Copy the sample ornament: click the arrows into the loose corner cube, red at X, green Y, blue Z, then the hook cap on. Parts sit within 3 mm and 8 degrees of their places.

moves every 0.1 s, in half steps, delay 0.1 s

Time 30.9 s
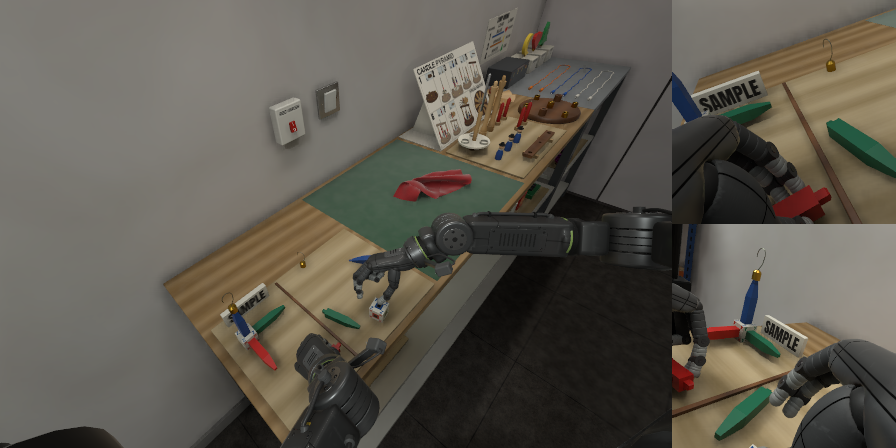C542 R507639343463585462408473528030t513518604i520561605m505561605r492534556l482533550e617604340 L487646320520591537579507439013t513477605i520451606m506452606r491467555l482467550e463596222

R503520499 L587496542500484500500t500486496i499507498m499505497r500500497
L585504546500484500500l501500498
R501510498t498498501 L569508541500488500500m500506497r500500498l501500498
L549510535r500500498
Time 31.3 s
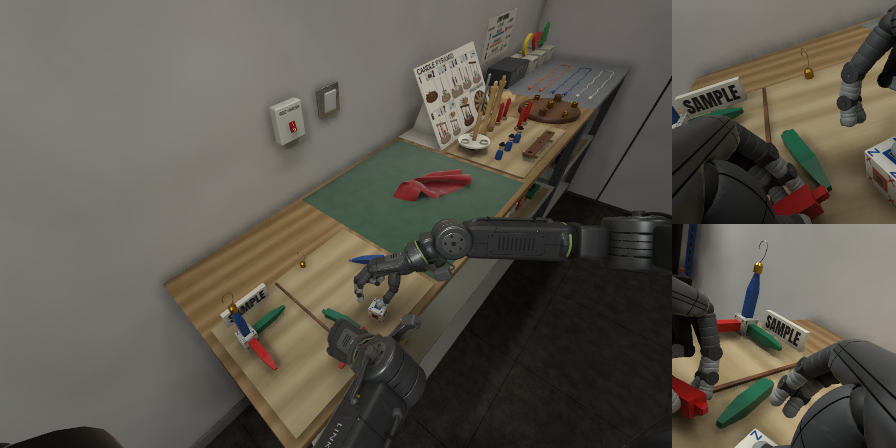C542 R507641343463585462408472528027t515521604i520561605m505561605r492534556l482533550e617604340 L501646327516591538584507447011t512475604i520452606m505451605r492467553l483467547e474611233

Rt496496501 L530508523r500500498l500500498
Rt495495501 L517506515
Rt494494501 Lr500500498l500500498
hold
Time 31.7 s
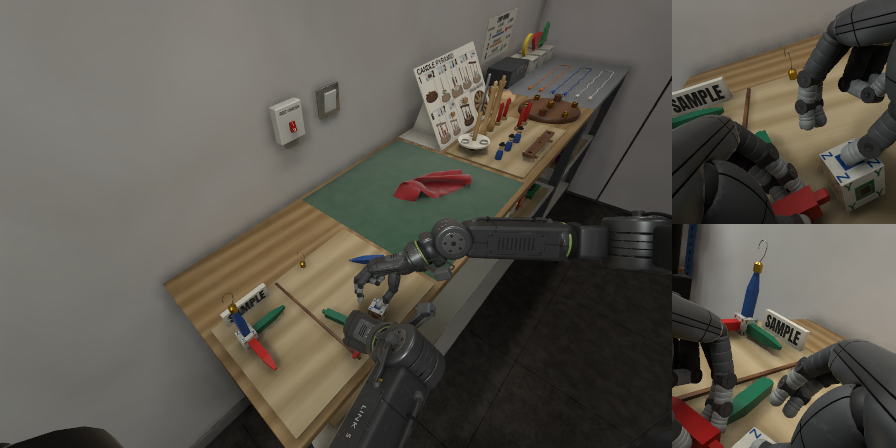C542 R507641344463585462408473528027t516521604i520561605m505561605r492534556l482533550e617604340 L505647330516591538585507448011t512475604i520452606m505452605r492467551l482467546e478614236

Rt493493501 L500500500
Rt492493501 Li499507497m500505498r500499498l500499498
Rt492492500
Rt491492500
Rt491491500
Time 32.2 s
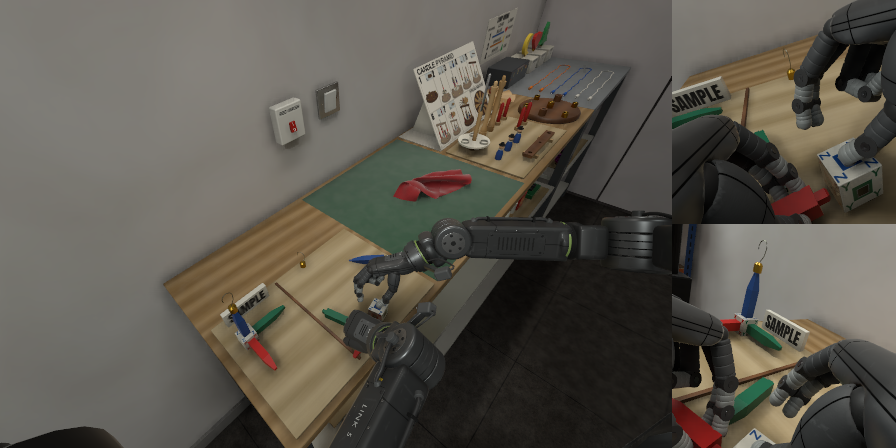C542 R507641343463585462408473528028t515521604i520561605m505561605r492534556l482533550e617604340 L505647330516591538585507448011t512476604i521452605m506452605r492466548l482466543e478614237

hold
Rt491491501 L499500502r500499499l500499500
Rt490490501 Le494498506
hold
Rt490490500
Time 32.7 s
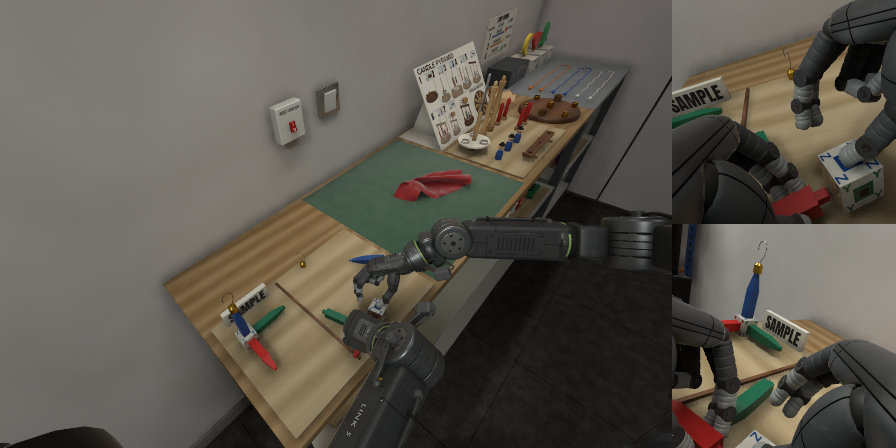C542 R507641343463585462408473528028t514520604i520561605m505561605r492534556l482533550e617604340 L505647331516591538585507448011t512476604i521452605m506452605r492465547l482465543e478614237

Rt489489500 Lm499504499r499499500
hold
hold
Rt489488499 L503496507496498500500t502482494i497509496m499507497e546532491
Rt488488499 L503494511491498499500t502479493i497511496m499508496e605566483
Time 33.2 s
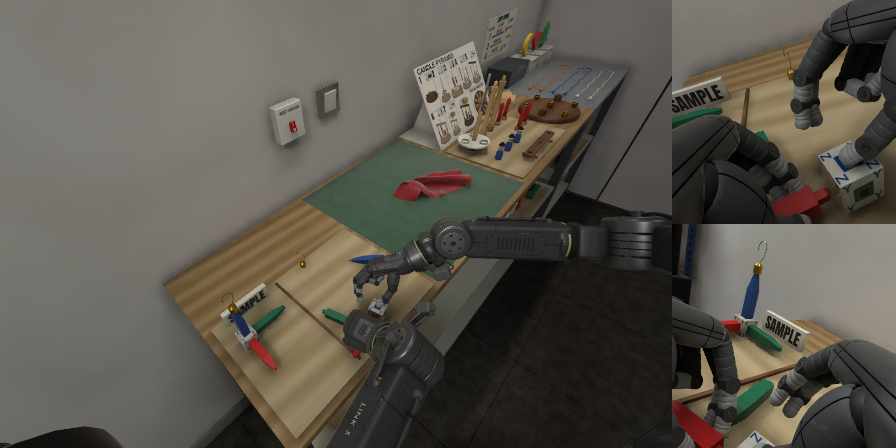C542 R507641343463585462408473528028t514520605i520561605m505561605r492534556l482533550e617604340 L505647331516591538585507448011t512475604i521452605m505452605r491464547l482465543e477614237

L507486523488498500500t503478492i497512495m500509496e694600487
Rt488488500 L496498510484494499500e756594494
L493508500484494499500e718562506
L495516497
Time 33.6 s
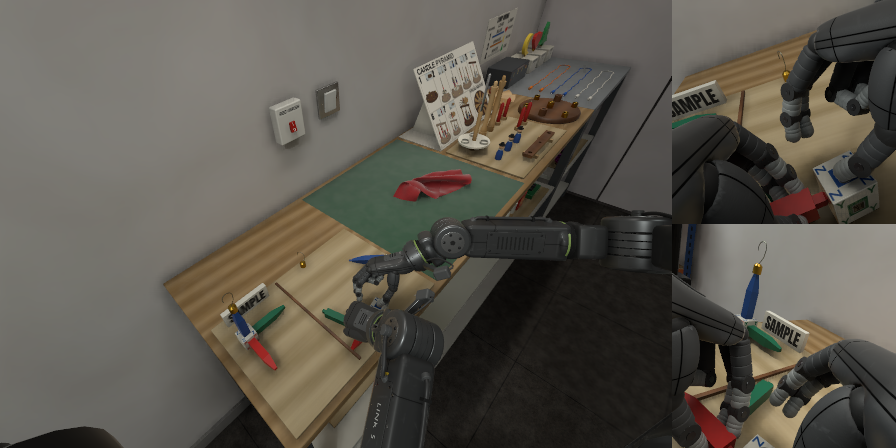C542 R507640343463585462408473528030t511518604i520561605m505561605r492534556l482533550e617604340 L505645333517593532585502448010t510475604i519453605m506451606r491464547l482465543e513630236

L502510504
Rt491487500 L505502510499498502500
L509500512
L510500514m498511495
